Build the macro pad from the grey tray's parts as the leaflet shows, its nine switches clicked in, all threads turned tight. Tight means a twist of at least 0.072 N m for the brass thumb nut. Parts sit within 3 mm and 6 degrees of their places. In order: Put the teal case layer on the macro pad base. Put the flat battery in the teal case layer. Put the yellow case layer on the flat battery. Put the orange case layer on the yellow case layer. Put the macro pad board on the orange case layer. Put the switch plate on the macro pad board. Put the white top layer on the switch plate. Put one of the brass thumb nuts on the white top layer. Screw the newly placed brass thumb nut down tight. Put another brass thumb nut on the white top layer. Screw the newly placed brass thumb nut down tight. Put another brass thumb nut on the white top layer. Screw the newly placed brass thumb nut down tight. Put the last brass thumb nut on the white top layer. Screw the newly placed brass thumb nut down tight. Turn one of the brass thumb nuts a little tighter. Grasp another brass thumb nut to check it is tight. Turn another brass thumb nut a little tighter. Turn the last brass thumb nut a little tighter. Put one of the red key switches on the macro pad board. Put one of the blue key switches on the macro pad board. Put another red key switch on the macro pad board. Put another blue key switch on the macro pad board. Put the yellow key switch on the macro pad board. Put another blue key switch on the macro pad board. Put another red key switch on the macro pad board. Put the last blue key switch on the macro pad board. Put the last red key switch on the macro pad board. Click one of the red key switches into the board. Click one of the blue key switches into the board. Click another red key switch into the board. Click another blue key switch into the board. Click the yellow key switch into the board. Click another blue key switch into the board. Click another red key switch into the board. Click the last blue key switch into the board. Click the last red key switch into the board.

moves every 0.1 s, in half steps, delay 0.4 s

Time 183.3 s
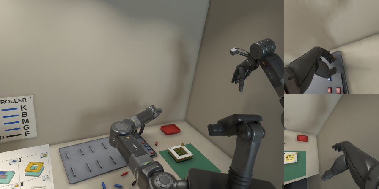C523 R620571488500600500515500599096t515488623i521606624m504606625r487607622l472604602e652576418 L508683536500600500573500432022t515471624i523435626m506435625r490460566l479461560e484632450

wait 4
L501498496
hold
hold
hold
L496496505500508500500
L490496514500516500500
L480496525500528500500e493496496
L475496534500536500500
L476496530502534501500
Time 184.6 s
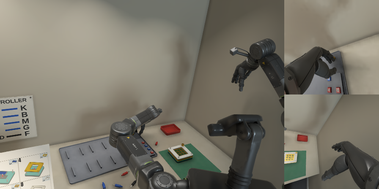C523 R620571488500600500515500599096t515488623i521606624m504606625r487607622l472604602e652576418 L508683536500600500573500432022t515471624i523435626m506435625r490460566l479461560e485632450

L483498520502526501500
L491496510
hold
L503496499
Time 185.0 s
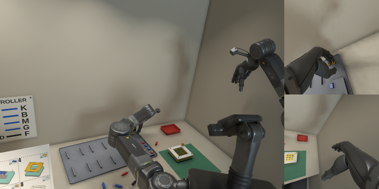C523 R620571488500600500515500599096t515488623i521606624m504606625r487607622l472604602e652576418 L504683540500600500561500421022t515471624i523435626m506435625r490460566l479461560e483631449

hold
hold
hold
hold
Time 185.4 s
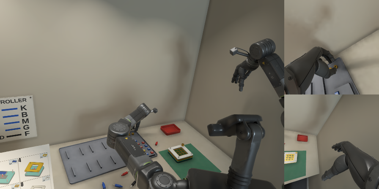C523 R620571488500600500515500599096t515488623i521606624m504606625r487607622l472604602e652576418 L502683544500600500551500414022t515471624i523435626m506435625r490460566l479461560e482632449

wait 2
L501500496500508500500
L499504496500514500500
L496510492498522499500
L494514492498528499500
L494520492500524500500
L498522493500516500500
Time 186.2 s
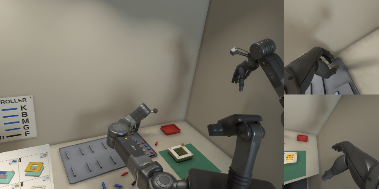C523 R620571488500600500515500599096t515488623i521606624m504606625r487607622l472604602e652576418 L502683543500600500549500413022t515471624i523435626m506435625r490460566l479461560e482632449

L501516496
L503510499
L503504499
L501500496
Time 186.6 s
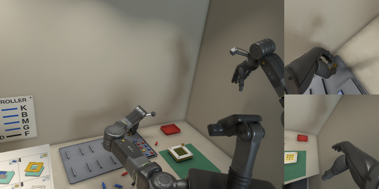C523 R620571488500600500515500599096t515488623i521606624m504606625r487607622l472604602e652576418 L501687542500600500534500406022t515471624i523435626m506435625r490460566l479461560e478634446

hold
hold
hold
Lt500497501i500505500m500505500
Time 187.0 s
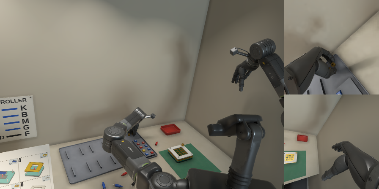C523 R620571488500600500515500599096t515488623i521606624m504606625r487607622l472604602e652576418 L501690542500600499532499405022t515471624i523435626m506435625r490460566l479461560e478636446

hold
Lt500496500i500506500m500505500
Lt500494500i500506500m500505500
Li500506500m500505500
Lt501500500i500503500m500505500
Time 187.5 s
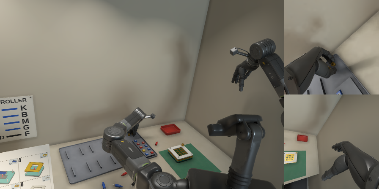C523 R620571488500600500515500599096t515488623i521606624m504606625r487607622l472604602e652576418 L501690542500600499533499405018t515470624i524437626m506437625r490460566l479461560e478636446

Lt501496498i499503499m500501499
L501498498t502490497i499504498m500502498r500500498l500499498
Lt502485495i499505497m500503497r500500497l501500497
Lt502487496l501499497
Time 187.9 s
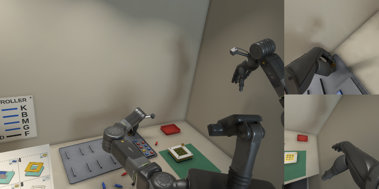C523 R620571488500600500515500599096t515488623i521606624m504606625r487607622l472604602e652576418 L501690542500600499533499405010t514467625i524443626m506442626r490460566l479461560e478636446

Li499507498m499505498r500500497l501499497
Lr500500497
Lt501490497r500500497l500500498
Lr500500497l500500498
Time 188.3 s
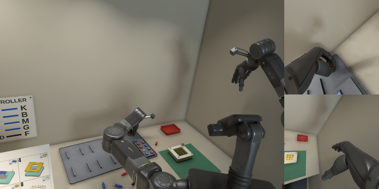C523 R620571488500600500515500599096t515488623i521606624m504606625r487607622l472604602e652576418 L501690542500600499533499405008t515465624i524443625m507442625r490460564l479461558e478636446

hold
Lt502489497r500499497l500499498
L503494499
L503490499
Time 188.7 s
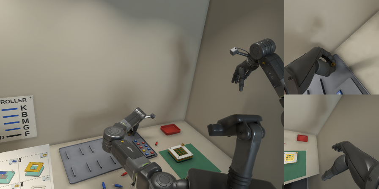C523 R620571488500600500515500599096t515488623i521606624m504606625r487607622l472604602e652576418 L501690542500600499533499405007t514465624i525443626m506443625r490460561l479460555e478636446

L503484499i498507497r500499498l500499498
L501476496
L504468493
L512460489500498500500r499498499
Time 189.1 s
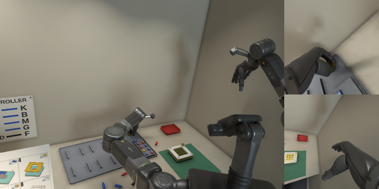C523 R620571488500600500515500599096t515488623i521606624m504606625r487607622l472604602e652576418 L501689542500600499533499405007t514465624i525443626m506443625r490459558l478459552e478636446

L528454477500492500500e499478497
L545450464500486500500e501472498
L563460446500480500500e501478498
L576474436500476500500e509482505
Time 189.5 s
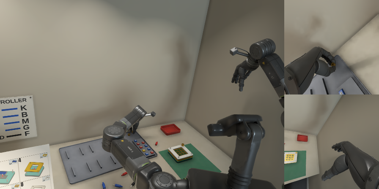C523 R620571488500600500515500599096t515488623i521606624m504606625r487607622l472604602e652576418 L501685542500600499533499406007t514465624i524443625m506443625r490458556l478458551e477634445

L585490428500472500500e517488512
L589494429500472500500e528488519
L589496427500472500500
L590498425498472499500
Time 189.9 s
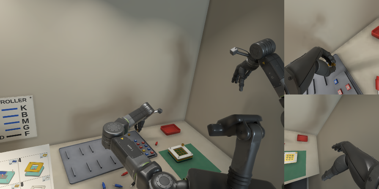C523 R620571488500600500515500599096t515488623i521606624m504606625r487607622l472604602e652576418 L511677534500600500543500409007t514465624i524443625m506443625r490457555l478458551e477630445

L590498425498470499500
L593500424497470501500e559494533
L593500424499472502500e567490533
L592498426500472500500e573470529
